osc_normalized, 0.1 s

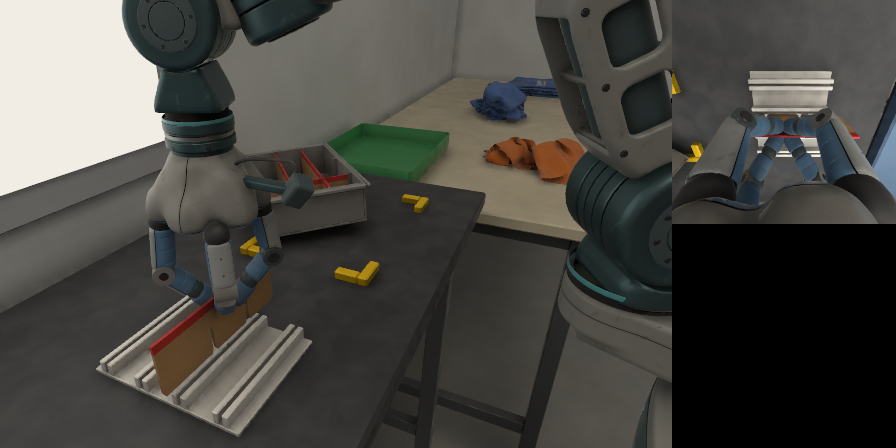R 567 169 83, 0 0 -100, 62 79 0, 4, tips 0 -12 153, 11 0 153, 0 11 153, -11 0 153. Camera 260 426 357, 49 -75 -44, -84 -54 -1

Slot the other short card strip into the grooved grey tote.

[0.000, 0.002, -0.014, 0.012, -0.007, 0.014, 1.00, 0.000, 0.000, 0.000, 0.000, 0.000, 0.000, 0.000, 0.000, 0.000, 0.000, 0.000, 0.000]
